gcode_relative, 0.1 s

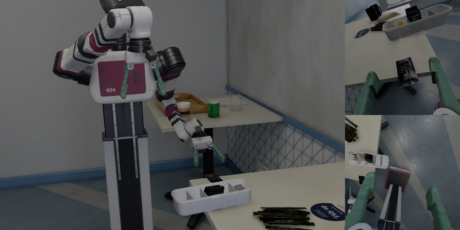R 526 37 430, 0 0 -100, 0 -100 0, 100. L 188 324 62, 89 7 -45, 7 -100 -1, 100. Camera 1621 -69 640, -95 17 -25, 18 98 -4

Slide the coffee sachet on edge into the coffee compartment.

T1 G91 G1 X0.0 Y0.1 Z0.0
T2 G91 G1 X-2.1 Y-0.1 Z-1.1 A-0.3 B-0.2 C0.6 S100.0
